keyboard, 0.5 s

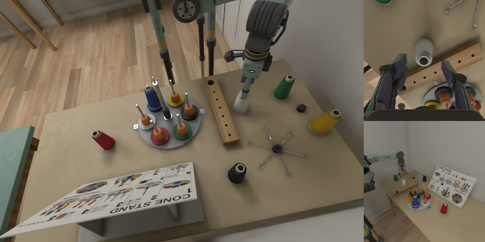R 161 506 405, 0 100 1, -33 1 -94, 64. Base. Camera 646, -11 87 49, 99 13 0

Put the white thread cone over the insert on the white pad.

> f38
